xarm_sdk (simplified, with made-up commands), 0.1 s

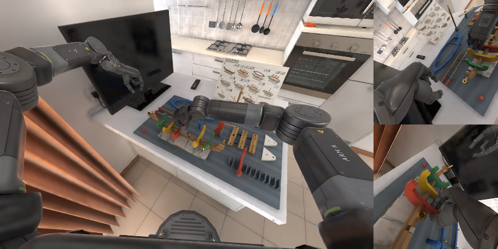R 530 51 991, 25 -11 -96, 46 89 2, 16, tips 15 31 124, 24 62 126, 6 62 125, -10 41 62, -21 40 56. L 636 294 1133, 0 -1 -100, -59 80 -1, 13, tips 15 -27 124, 16 -67 126, 6 -43 74, -10 -40 66, -22 -39 60. Base. Head 3 47. Camera 74 6 1485, 68 3 -73, 5 -100 0
right.set_servo_cartesian([530.2, 50.7, 991.5, 179.1, 16.1, 152.7])
right.set_gripper_position(139)
right.move_thumb(15.2, 31.4, 124.3)
right.move_index(23.8, 62.2, 125.6)
right.move_middle(6.5, 62.0, 125.3)
right.move_ring(-9.8, 40.6, 62.2)
right.move_little(-21.5, 39.7, 55.7)
left.set_servo_cartesian([636.2, 293.7, 1133.1, -179.5, -0.3, -143.5])
left.set_gripper_position(112)
left.move_thumb(15.1, -27.3, 124.5)
left.move_index(15.6, -66.5, 125.6)
left.move_middle(6.3, -43.3, 74.0)
left.move_ring(-9.9, -40.4, 66.2)
left.move_little(-21.5, -39.2, 59.9)
base.move(0.0, 0.0, 0.0)
head.move(2.8, 46.9)

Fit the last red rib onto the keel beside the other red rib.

right.set_servo_cartesian([526.3, 52.6, 1006.8, 179.1, 16.1, 152.7])
right.set_gripper_position(141)
right.move_thumb(15.2, 31.5, 123.9)
right.move_index(23.8, 62.7, 125.7)
right.move_middle(6.5, 62.1, 125.3)
right.move_ring(-9.9, 40.2, 64.9)
right.move_little(-21.5, 39.8, 58.1)
left.set_servo_cartesian([636.1, 293.7, 1133.2, -179.5, -0.3, -143.5])
left.move_thumb(15.0, -27.7, 124.3)
left.move_index(15.5, -66.5, 125.6)
left.move_middle(6.1, -43.2, 73.3)
left.move_ring(-10.0, -40.6, 66.6)
left.move_little(-21.4, -39.3, 59.9)
base.move(-0.2, -0.1, 0.0)
head.move(2.8, 46.8)
